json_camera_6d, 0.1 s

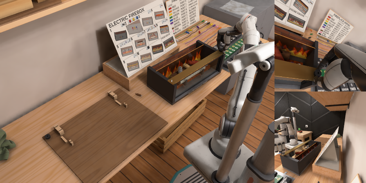R 569 -291 1781, -1 74 68, -35 -64 69, 12, tips 20 43 177, 23 88 179, 10 63 99, -14 59 88, -31 58 79. Base. Camera 1199, 0 -73 -68
{"arm": {"position": [0.569, -0.291, 1.781], "rotation": [-0.938, 0.231, -0.260, -0.347, -0.636, 0.689], "gripper": 0.012, "thumb": [0.020, 0.043, 0.177], "index": [0.023, 0.088, 0.179], "middle": [0.010, 0.063, 0.099], "ring": [-0.014, 0.059, 0.088], "little": [-0.031, 0.058, 0.079]}, "base": [0.000, 0.000, 0.000]}

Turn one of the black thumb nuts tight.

{"arm": {"position": [0.568, -0.291, 1.781], "rotation": [-0.938, 0.229, -0.259, -0.346, -0.635, 0.690], "gripper": 0.011, "thumb": [0.023, 0.041, 0.177], "index": [0.021, 0.089, 0.178], "middle": [0.010, 0.063, 0.098], "ring": [-0.014, 0.059, 0.088], "little": [-0.031, 0.058, 0.079]}, "base": [0.000, 0.000, 0.000]}
